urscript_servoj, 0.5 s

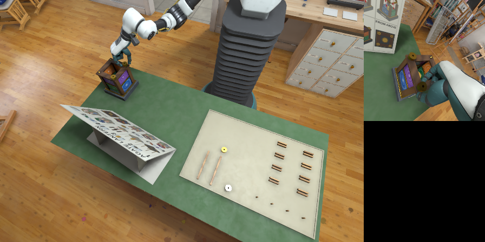R joints 29 41 87 12 -90 44, 502 -561 172, -2 -1 -100, 61 -79 0, 17, tips 15 25 125, 16 68 126, 7 45 69, -10 42 62, -21 40 56. Torso joints 352. Base. Camera 1047 -35 823, -43 -19 -88, -33 94 -4
servoj([0.5141, 0.7141, 1.5210, 0.2037, -1.5794, 0.7605])
rq_move(211)
set_thumb([0.015, 0.025, 0.125])
set_index([0.016, 0.068, 0.126])
set_middle([0.007, 0.045, 0.069])
set_ring([-0.010, 0.042, 0.062])
set_little([-0.021, 0.040, 0.056])
set_torso([0.352])
set_base([0.000, 0.000, 0.0000])

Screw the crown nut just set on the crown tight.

rq_move(255)
set_thumb([0.007, 0.042, 0.124])
set_index([0.026, 0.051, 0.123])
set_middle([0.007, 0.045, 0.068])
set_little([-0.021, 0.040, 0.057])
set_base([0.000, 0.000, -0.0005])
